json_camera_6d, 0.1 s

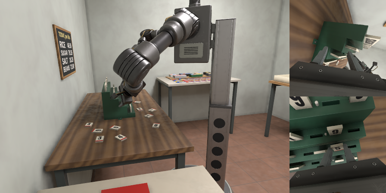R -187 -61 1381, -46 85 24, -22 -37 90, 35. L -153 22 1075, -46 37 81, -24 -93 28, 62. Base. Camera 419, -4 -97 -25
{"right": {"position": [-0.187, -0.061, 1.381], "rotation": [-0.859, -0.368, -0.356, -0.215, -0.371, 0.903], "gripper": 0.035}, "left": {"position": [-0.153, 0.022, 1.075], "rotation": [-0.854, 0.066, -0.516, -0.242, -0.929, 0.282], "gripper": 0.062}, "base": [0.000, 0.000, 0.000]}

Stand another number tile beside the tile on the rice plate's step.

{"right": {"position": [-0.187, -0.057, 1.383], "rotation": [-0.859, -0.368, -0.355, -0.215, -0.371, 0.904], "gripper": 0.025}, "left": {"position": [-0.153, 0.021, 1.075], "rotation": [-0.854, 0.066, -0.516, -0.241, -0.929, 0.282], "gripper": 0.062}, "base": [0.000, 0.000, 0.000]}
